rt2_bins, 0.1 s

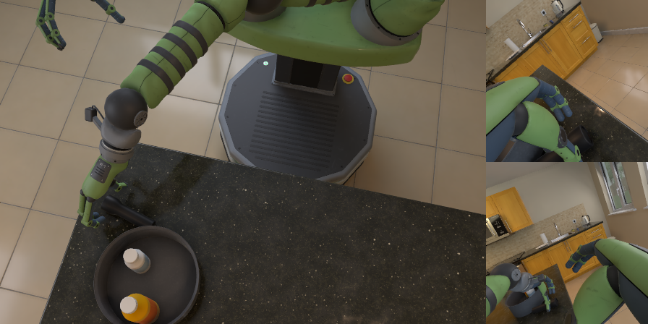R 378 -451 232, 63 61 -49, 77 -58 27, 118, tips 15 -28 141, 23 110 144, 6 110 144. L 674 -361 48, 12 0 -99, -94 32 -11, 73, tips 15 3 144, 23 -85 144, 6 -85 144. Camera 900 -5 1033, -35 -9 -93, -22 98 -1

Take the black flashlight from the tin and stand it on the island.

0 128 128 128 128 128 128 0 128 128 128 128 128 128 128 128 128 129 128 125 128 128 128 98 128 128 128 128 128 128 128 128 128
